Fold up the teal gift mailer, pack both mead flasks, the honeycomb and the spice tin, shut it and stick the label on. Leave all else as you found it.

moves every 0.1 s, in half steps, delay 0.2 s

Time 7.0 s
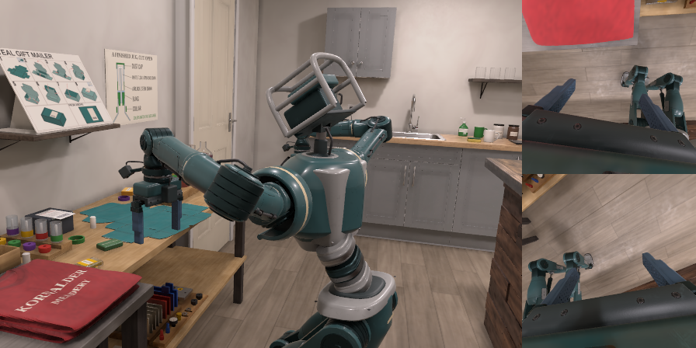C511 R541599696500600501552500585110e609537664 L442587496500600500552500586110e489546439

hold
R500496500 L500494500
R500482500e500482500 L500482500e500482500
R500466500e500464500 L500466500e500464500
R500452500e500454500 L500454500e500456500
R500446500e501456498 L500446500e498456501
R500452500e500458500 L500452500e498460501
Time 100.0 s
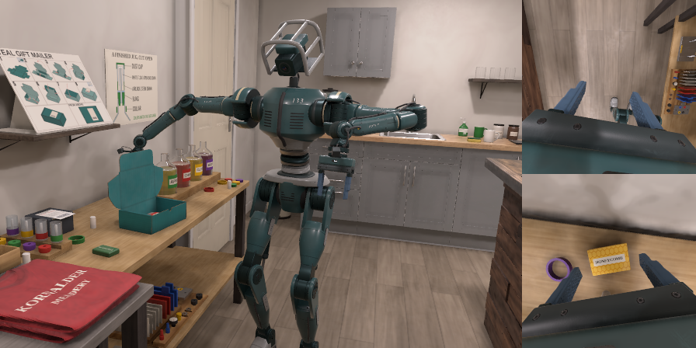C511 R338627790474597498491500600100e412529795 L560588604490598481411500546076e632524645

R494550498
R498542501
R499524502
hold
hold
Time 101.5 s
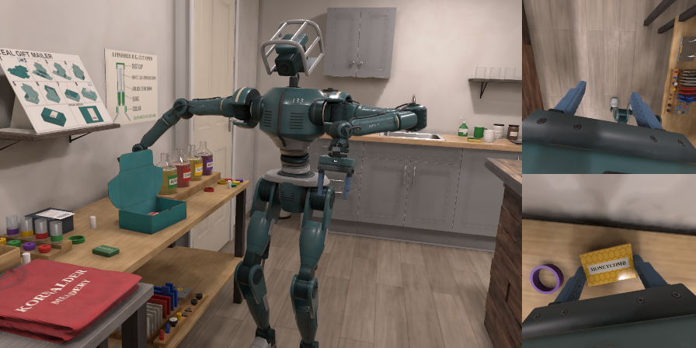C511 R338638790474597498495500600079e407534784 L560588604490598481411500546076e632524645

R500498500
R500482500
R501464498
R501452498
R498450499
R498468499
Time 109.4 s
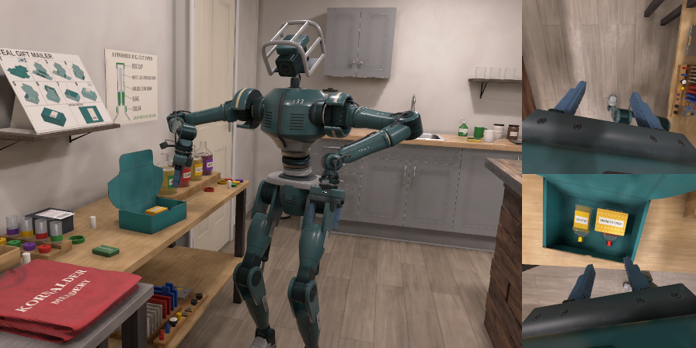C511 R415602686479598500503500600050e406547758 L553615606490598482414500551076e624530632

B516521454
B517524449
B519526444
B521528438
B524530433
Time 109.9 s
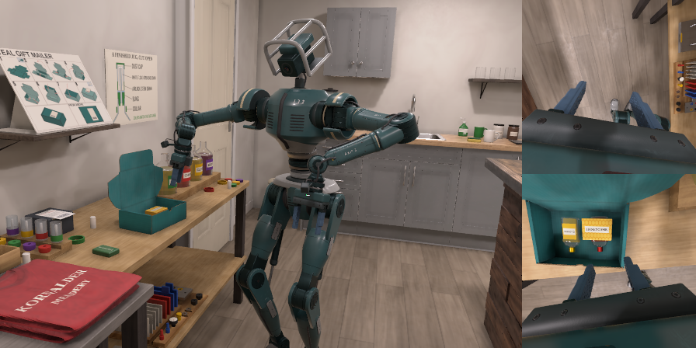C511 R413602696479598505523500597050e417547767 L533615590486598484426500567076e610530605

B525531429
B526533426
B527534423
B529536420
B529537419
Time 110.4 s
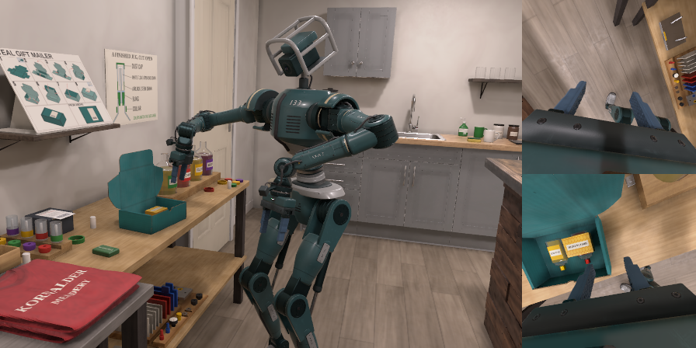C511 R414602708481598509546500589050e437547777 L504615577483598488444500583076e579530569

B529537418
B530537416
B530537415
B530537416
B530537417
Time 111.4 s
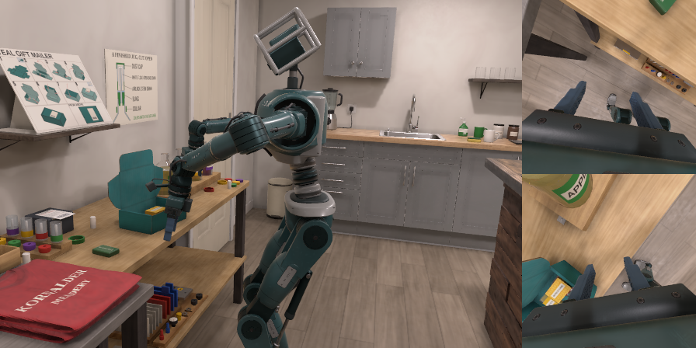C511 R428602735490598519589500546050e486547778 L425615576480598500502500600076e482530526

B523530433
B521528439
B519526444
B518523449
B516520454
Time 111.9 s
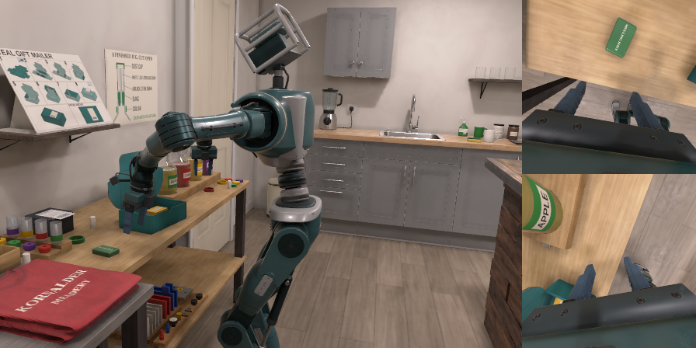C511 R437602743495598520597500523050e504547770 L396615589480598505526500596076e440530527

B513518461
B511515468
B509512474
B506509480
B504506487
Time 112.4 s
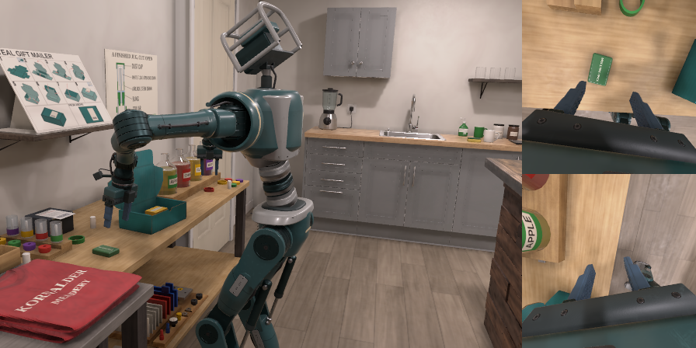C511 R443602746498598521600500509050e514547764 L381615599481598508540500592076e416530532

hold
hold
hold
hold
hold
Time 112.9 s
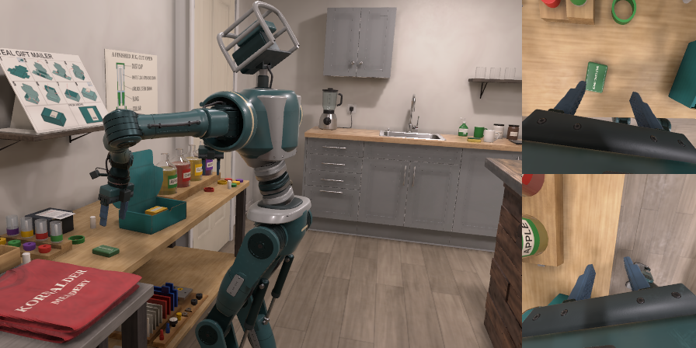C511 R445602747498598521600500507050e515547763 L379615601481598508542500591076e412530533

hold
R500508500e500508500 L500508500e500508500
R500522500e500522500 L500522500e500522500
R500536500e500536500 L500536500e500536500
R500538500e500540500 L500538500e500540500
R500528500e500530500 L500528500e500530500
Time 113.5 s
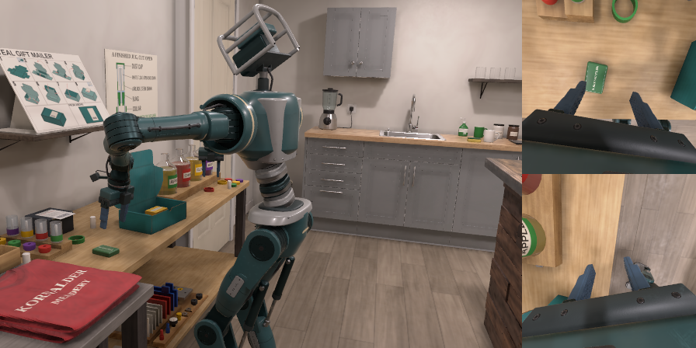C511 R445607747498598521600500507050e515551763 L379620601481598508542500591076e412535533

R500512500
hold
hold
L500502500
hold
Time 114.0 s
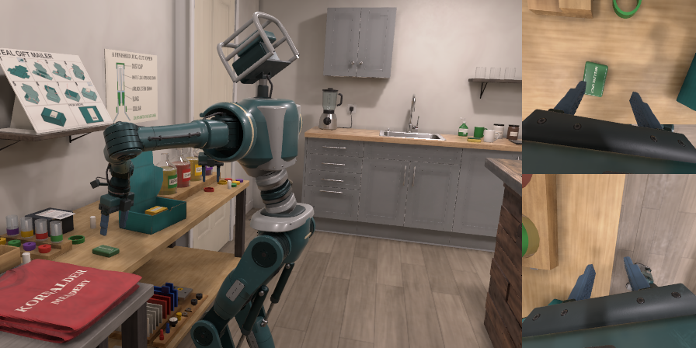C511 R444610747498598521600500507050e515555763 L379623601481598508542500591076e412538533

L499504496500500500497
L493516481
L488530468500498500500
L488542468
L491550479502498501500
L496552491
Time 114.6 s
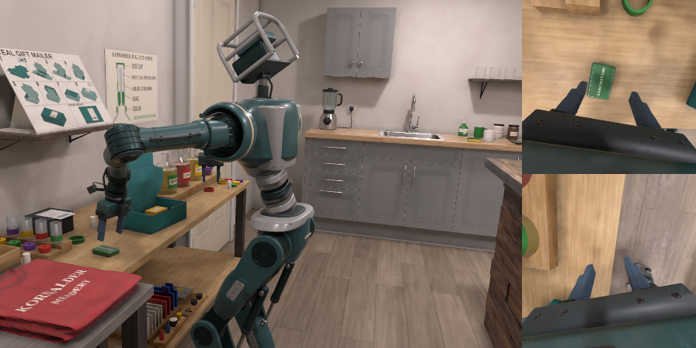C511 R445610747498598521600500507050e515555763 L377629596481598508541500591073e413540531

L501546498500500500500
L500526500
hold
hold
L500498500500500500466
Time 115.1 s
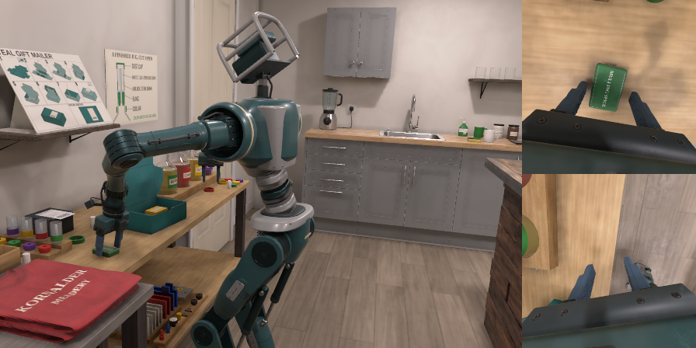C511 R444610747498598521600500507050e515555763 L376638595481598508540500591073e412543533

hold
L500500500
hold
hold
hold
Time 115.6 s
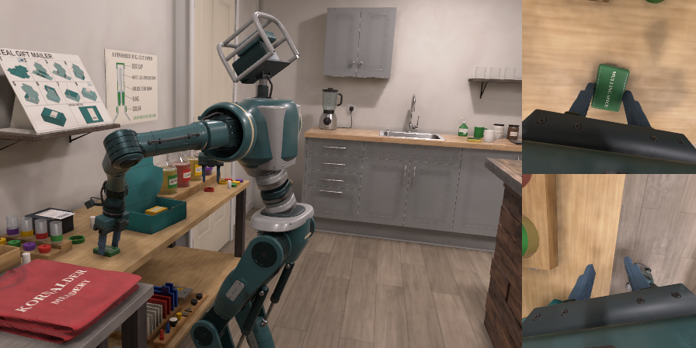C511 R445610747498598521600500507050e515555763 L376638595481598508540500591049e412543533

L500496500
L500480500
L500460500
L500450500
L500454500
L500474500
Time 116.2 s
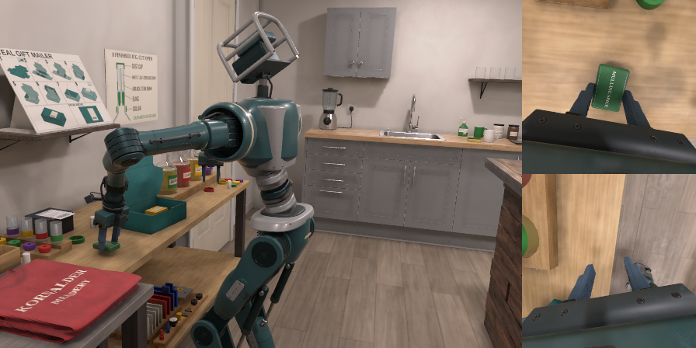C511 R445610747498598521600500507050e515555763 L377630595481598509540500591049e414541531

L498492499
hold
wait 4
L501500502
hold
hold
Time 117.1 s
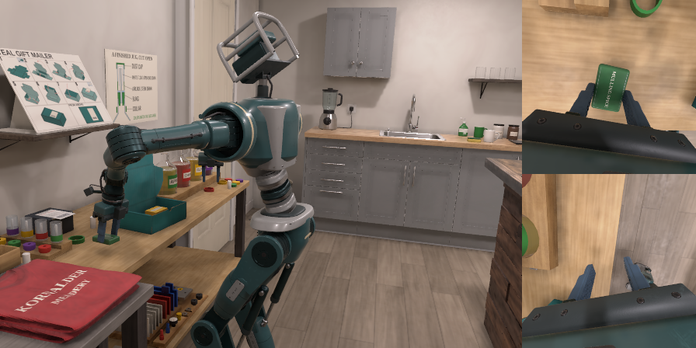C511 R444610747498598521600500507050e515555763 L376628595481598508540500591049e415540530

R496498499500494500500 L501496504
R480486490504466501500 L505484535e480490521
R460474481506434502500 L512472572
R448468478508416502500 L515462597
R446466477508410502500 L518458609
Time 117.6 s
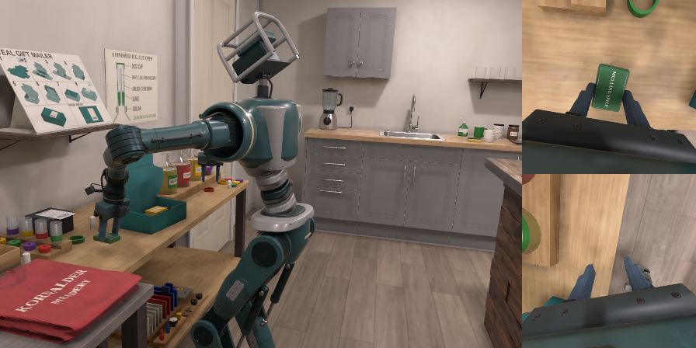C511 R442608745494597522597500524050e513555763 L377626600481598509540500591049e411539535

R449466476510408503500 L518458615
R449468476510408503500 L520464617e450488600
R447466475507408504500 L521474622e454488608
R442462476505408505500 L521482622e463494612
R441462474504408507500 L521490622e473500615
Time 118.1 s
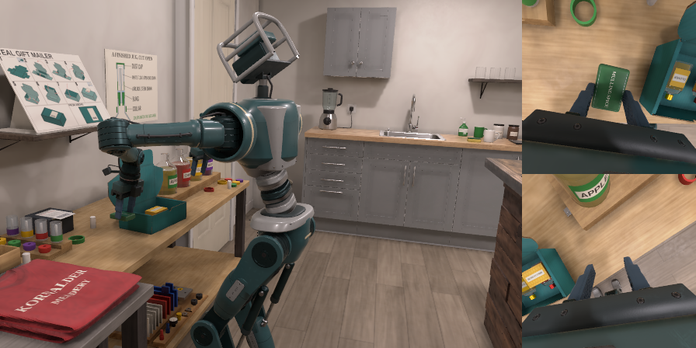C511 R427599739475595517547496588050e507553763 L382615630481598508540500592049e398537559

R443464474504408509500 L521494620
R446466477502410509500 L520498611
R448468478502410509500e470488496 L516500593
R445472475501410511500 L508502554
R439476473499410510500
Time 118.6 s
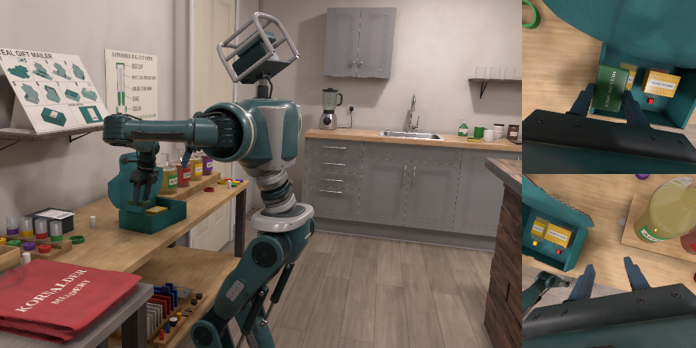C511 R412590732464593493465494594050e500550762 L387613662481598508540500592049e394538588

R438486471498412508500
R443496474498420508500 L501500498
R465502484498450506500
R489500495
R500498500501498502500 L500498500
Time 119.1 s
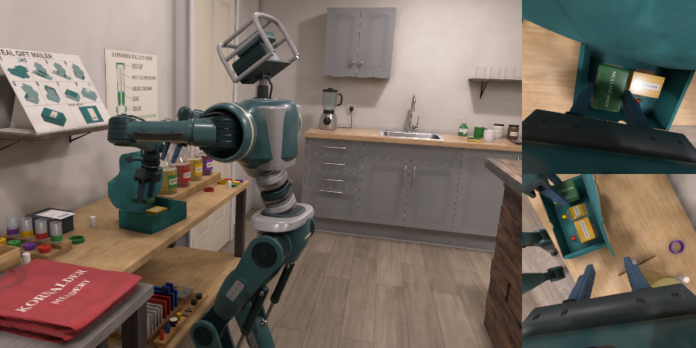C511 R397586725474590465410491543050e483551756 L388614666481598508540500591049e394539590

hold
R500500500500500500500
hold
L499514502
L496538505
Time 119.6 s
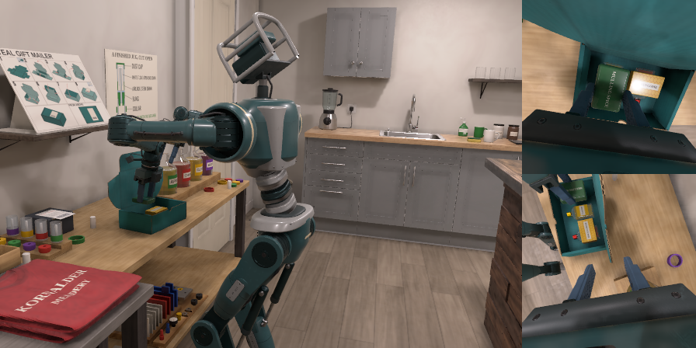C511 R397586725474590465409490540050e483551756 L388614666481598508540500591049e394539590

L495556509
L495560511
L495552509e505524514
L497540503e504516509
L499530502e503512505
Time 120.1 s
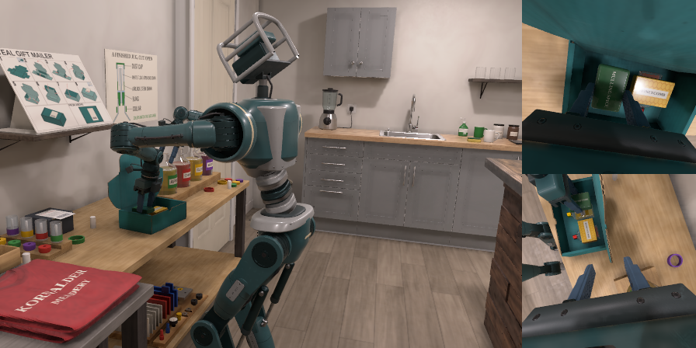C511 R397586725474590465409490540050e483551756 L387628668481598508541500591049e395546594

L500528500
L502522501500500500512
L500510500
hold
hold
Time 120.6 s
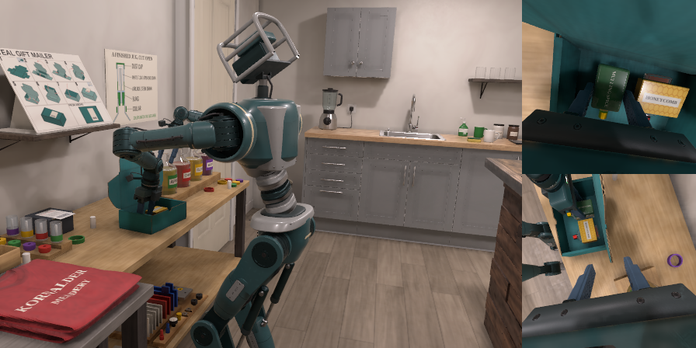C511 R397586725474590465409490540050e483551756 L386633668481598508540500591061e396549596

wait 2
L504480499
L510446494
L509416488502506501489
L504402478503516503500e490442452
Re502500501 L490396462506536508500e493434428
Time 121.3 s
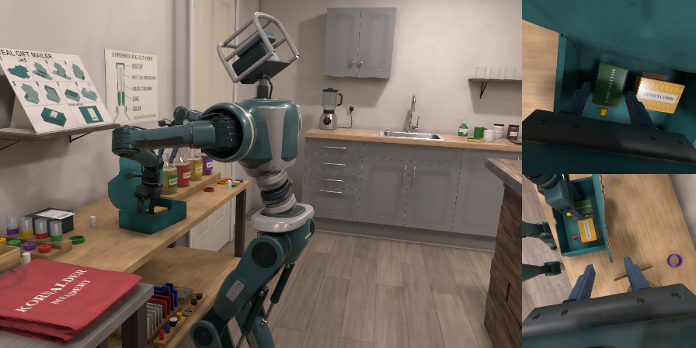C511 R397586725474590465409490540050e483551756 L388625668481598509541500591061e395544592

L473394445511562513500e501438388
L462394434512578516500e513450367
R500500500 L459396431514582516500e528462367
L458406435514580516500
L456418442514578516500
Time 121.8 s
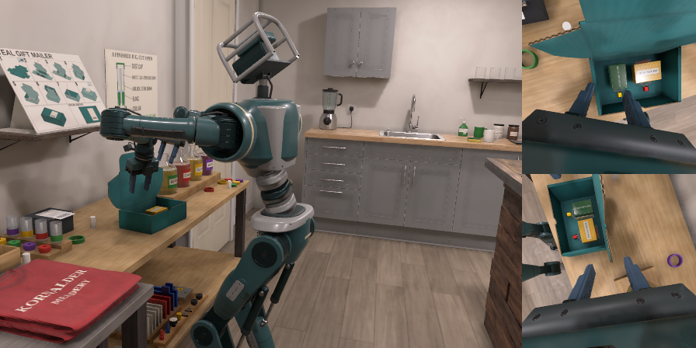C511 R397585725474590465409490540050e483551756 L383597655480594527579499561050e397529563

L454436454513576514500
L447468473514574510500
Re500498500 L443496489517572507500e499544498
Re500496500 L442520501517566505500e485562523
L443542511516560502500e479560548
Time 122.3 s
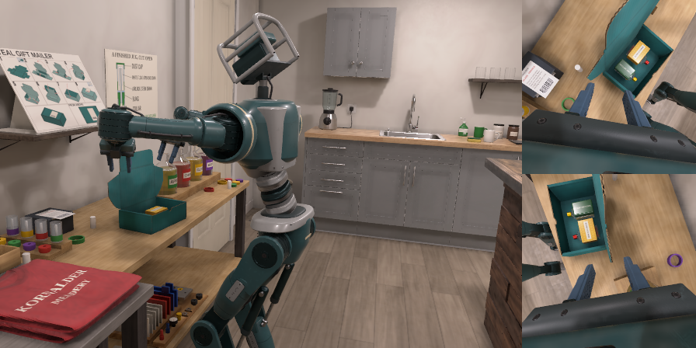C511 R397586725474590465409489540050e483551756 L370581643497587550600506495050e402534548

L459540514512542501500e481540549
L481520507506518502500
hold
L502500501499500502500
R500500500500500500472 L500500500499500502472
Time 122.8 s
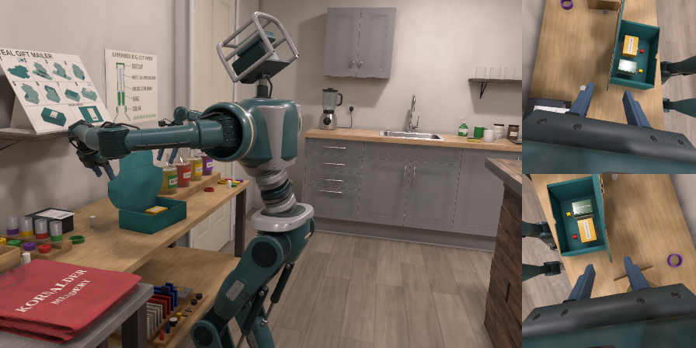C511 R397586725474590465409490540050e483551756 L360587644516581557591510460050e399542556

R496516493 L504514509
R491538481 L510536523
R486552474 L516552533
R486554474500500500473 L516554533500500500472
R491540481 L512538524
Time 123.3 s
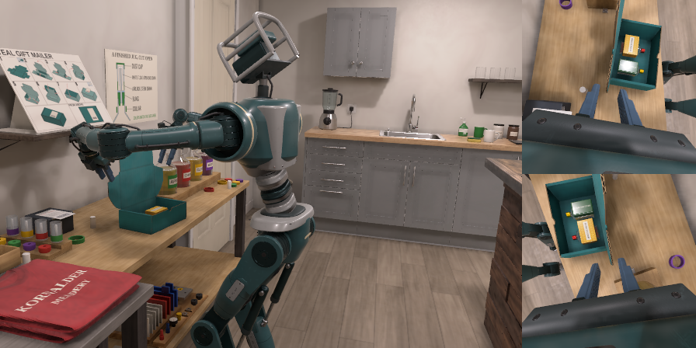C511 R395592722474590465409490540022e482554754 L362594649515581556591511460022e398545558

R496518491 L505516512
L501502502500500500500
hold
hold
hold
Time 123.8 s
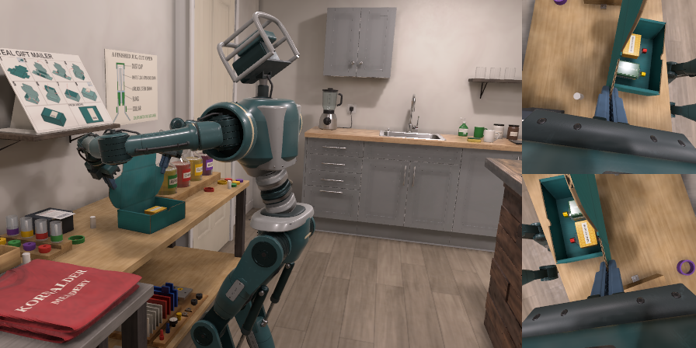C511 R394597720474590465409490540002e481556753 L363599651515581556591511460002e398547560

R503502497500510500500 L506500500501490498500
R510502492498528501500 L513500497502472499500
R520502487495546503500 L522502496504454499500
R526502480495560503500 L531502494505440497500e518478449
R525502476493564504500 L534502497505436497500
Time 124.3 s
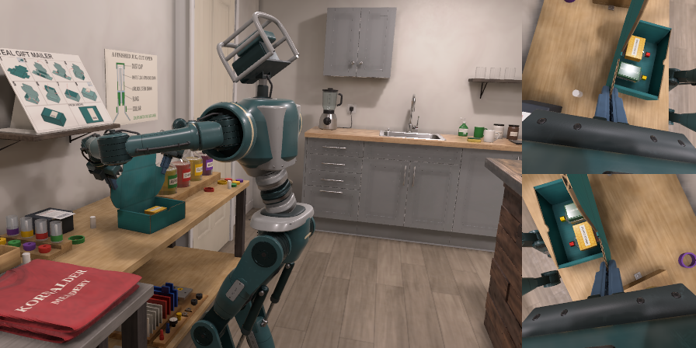C511 R397598718465589471422490562002e486557755 L366599650501580560598511484002e400547554

R521502475493562504500 L533502501507438498500e514496471
R519502474493560504500 L532502505507442496500e513528483
R516502471493562504500 L531502508509438496500e511556499
R513504468493566504500 L530500512509432496500e504562518
R508504465491570504500 L529500516511430497500
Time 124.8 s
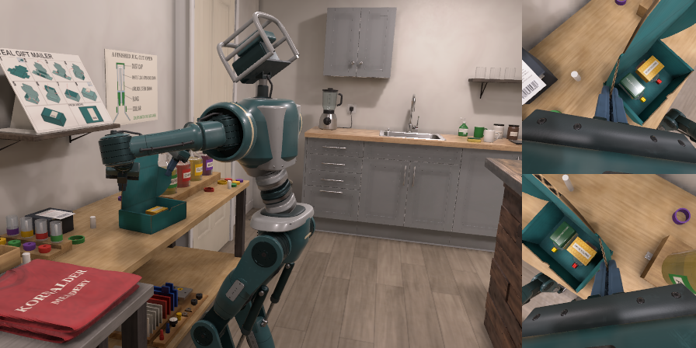C511 R402598713449586493471491595002e492559757 L374600650466576555590509543002e404550546

R506504464490570506500 L527500522511430497500
R503504466492568508500e453526467 L525500523513432497500
R501506465492562508500e450524464 L523502523515438500500
R503508468492550512500 L521502520515450504500
R506510471496538515500 L522506516516462509500
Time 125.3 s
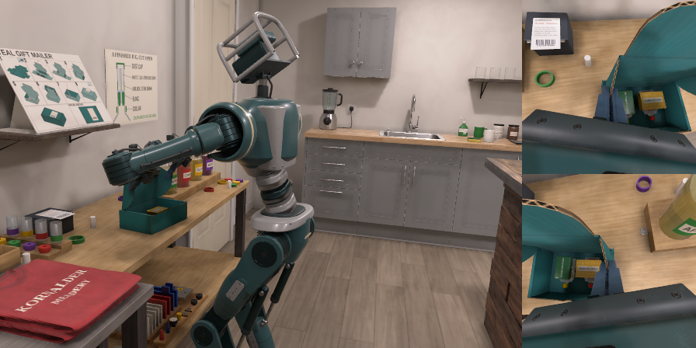C511 R403599706447583519530497595002e482566750 L380601654439572533550503586002e402564562

R511516474501524521500 L524510511517474515500e507532535
R515520475505512526500 L526516505519486522500
R520526479508504531500 L529520502519496528500
R522530479511498534500 L530524498518502532500
R524534482515494535500 L530528498518506534500
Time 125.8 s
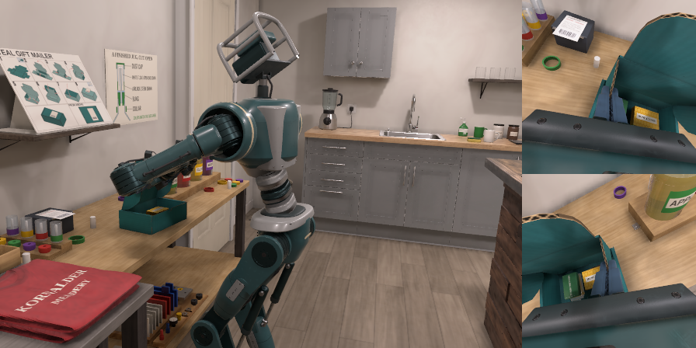C511 R407604701434565537552505585002e482575745 L386605654418551525527496596002e405574570

R521536483516492533500e528530495 L526530497515508535500e522530489
R519536484516492531500e524524494 L523530498513510535500e518526495
R516534486515492527513e521524493 L521530499512510530500e518524496
R511524489510492517500e514516494 L516520502507508519500
R504512495 L510510503502506507500
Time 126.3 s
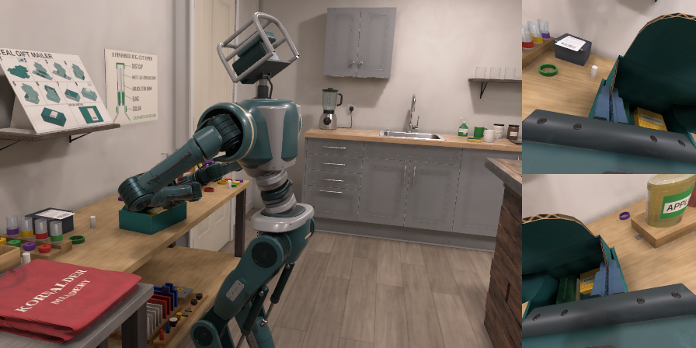C511 R412611699417537542548506588007e489583743 L390613652408521533532494594002e411583568

L503502503
R501502498
R521492493
R549480486
R559470510500500500500e531488523
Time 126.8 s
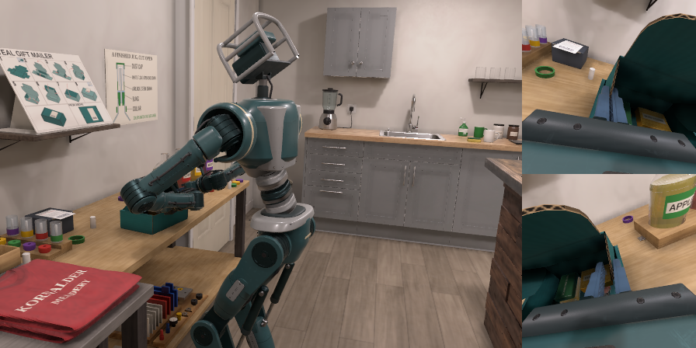C511 R414612698416535541546506589016e491584743 L391613652408518535534494594002e411584568

R553466550500500500540e551462549
R527466559511480482540e556426569 L498502499499498502500
R503468549526456459540e548392575
R489464532535442449533e533378563
R481464518536438445500 L497502497
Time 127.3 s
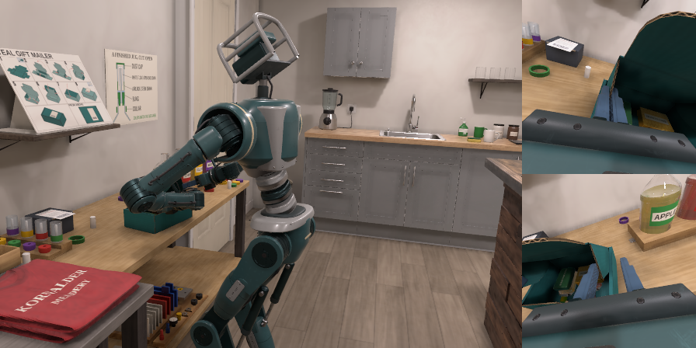C511 R423604706415544530530493595048e502570756 L392613653408517536536494593002e411583568

R475464514533440447500
R474464514531442446500
R475464514531442446500
R474464514532440444500
R474464512532436442500
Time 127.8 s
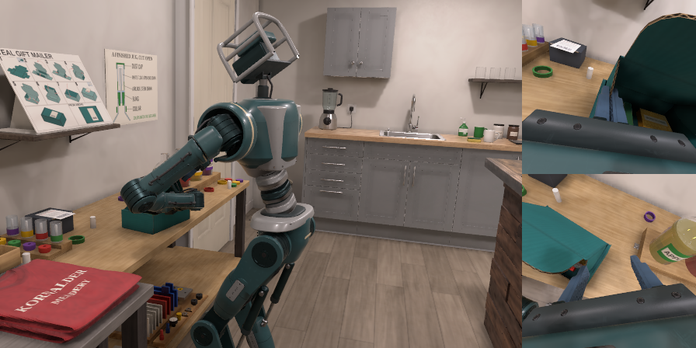C511 R417594710437577506466465587072e501543763 L392614653408517536535494593002e411584569

R478466506535434441500
R479468494531436440500
R478472459510454439500
R476476421495474443500
R467488392493488465500e396486416
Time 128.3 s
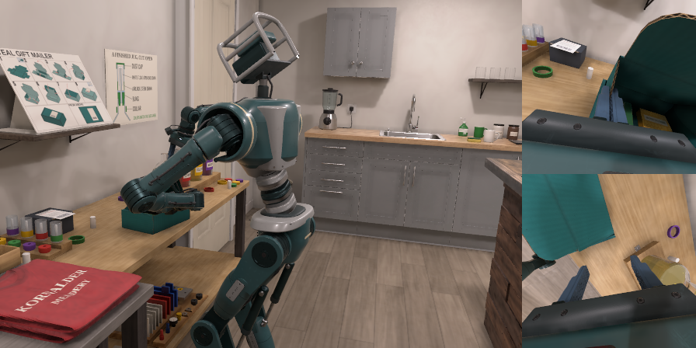C511 R410585708484599504412484545072e477528753 L392614653408517536535494593002e411584568

R456502378497496487500
R449510376
R448512380
R455510399
R467508423e463504432
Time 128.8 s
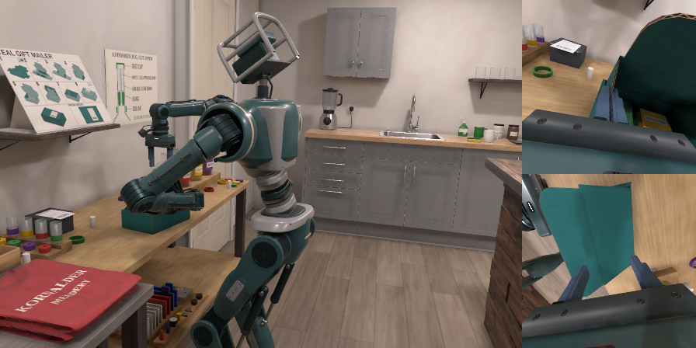C511 R399584677501600500408501540072e453528728 L392614653408517536535494593002e411584569

R482504460e481494462
R493502488e496498491
hold
hold
R526522495500504500500
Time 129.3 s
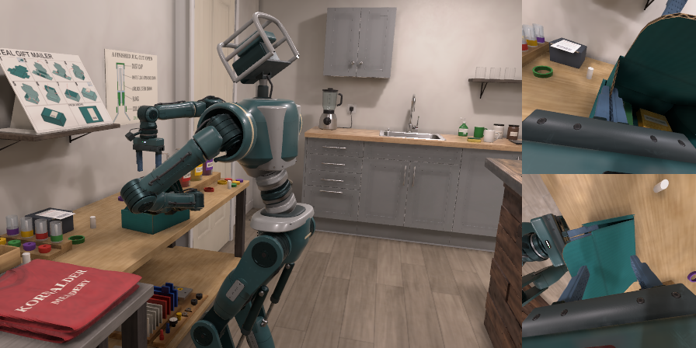C511 R394586667500600500408500540072e448528719 L392614653408517536535494593002e411584568

R550544491500510500500
R541548493
R522542496
R511538499
R505536504
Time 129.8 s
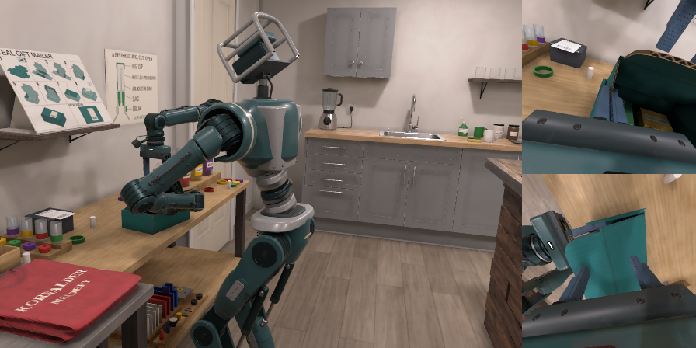C511 R401594665499600500411500545071e449532723 L392614652408517536535494593002e412584568

R501534504
R496532507
R492530508
R492526508
R494518507
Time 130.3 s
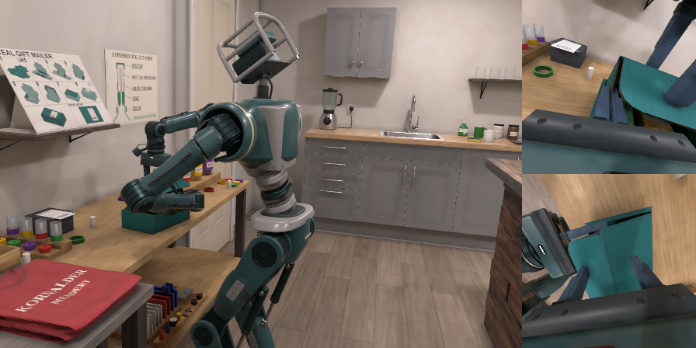C511 R401601665500600499411501545072e449536722 L392614652408517536535494593002e412584568

Re499498502 L496496501501498498513
R501500502
R504492501 L502498499
R504492499 L529494485
L546488467
